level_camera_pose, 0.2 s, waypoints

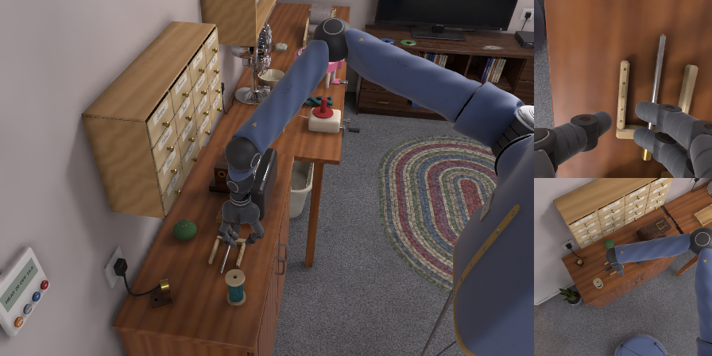R -78 1008 923, -3 100 7, -99 -4 16, 23, tips 0 -23 176, 15 23 178, -15 23 178. Camera 1074, 0 63 77, 100 0 0
R481752481497600507401496516023t500500500i500500500m500500500

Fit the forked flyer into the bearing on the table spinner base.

R481758481497600507401496515024
